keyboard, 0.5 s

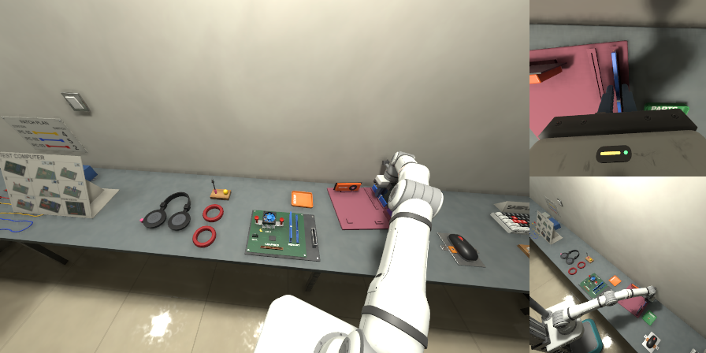R 599 696 611, 0 100 1, 100 0 1, 15. Head 24 43. Camera 735, 0 68 73, 100 0 0

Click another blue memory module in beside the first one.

> s1 x15
